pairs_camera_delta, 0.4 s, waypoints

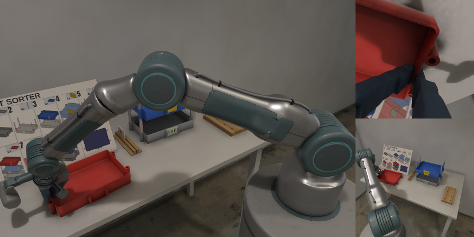R -417 248 897, -28 60 75, -78 31 -55, 2. Camera 1465, 0 -87 -49

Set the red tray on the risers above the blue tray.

position x=+68 y=-129 z=-17 rotation rx=+0.5 ry=+0.7 rz=+0.1 grip=-2
